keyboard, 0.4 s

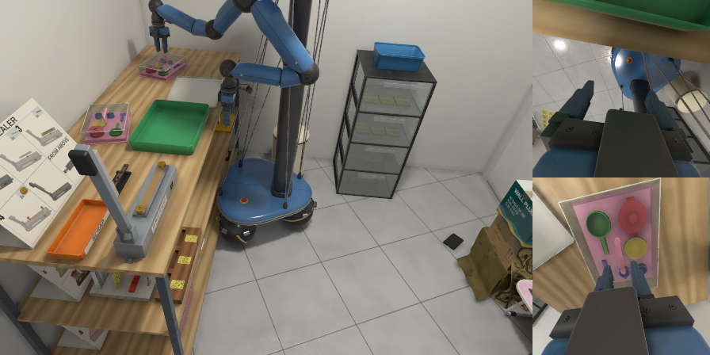R -530 769 1953, 0 100 0, -94 0 34, 34. L -120 838 1400, 0 100 0, 10 0 100, 94. Base. Camera 890, 4 65 76, 100 -6 0

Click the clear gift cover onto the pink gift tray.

R> d16 r24 w52 z16
